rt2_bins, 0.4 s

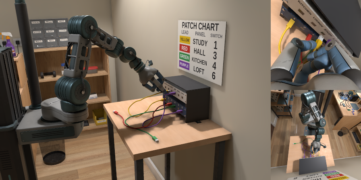R 598 16 981, 66 -11 -74, 1 -99 16, 8, tips 0 -11 157, -15 0 129, 0 16 161, 23 0 97. Base. Camera 233 -1149 1372, 18 94 -30, 98 -20 -4

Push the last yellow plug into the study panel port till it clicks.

0 130 128 127 129 132 127 255 128 128 128 128 128 128 128 128 128 128 128 128 128 128 128
